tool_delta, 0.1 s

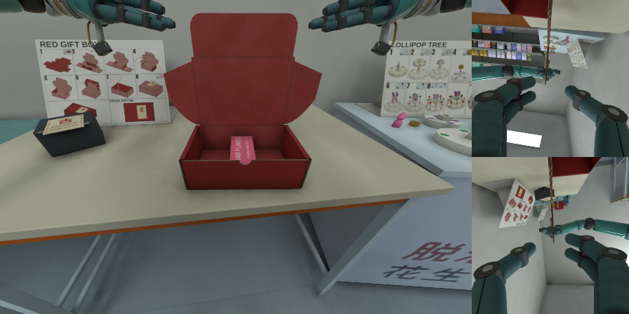R 169 -42 396, -98 21 -1, 1 -3 -100, 40, tips 0 -29 146, 12 28 146, -12 28 147. L -142 -43 394, 98 20 1, -2 5 100, 40, tips 0 29 145, 12 -28 147, -12 -28 147. Base. Head 0 35. Camera 244, 0 57 82, 100 0 0

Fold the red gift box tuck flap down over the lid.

R501500535500500500489t500506500i500496500m500494500 L501500536500500500491t500496500i500504500m500504500 B500500500
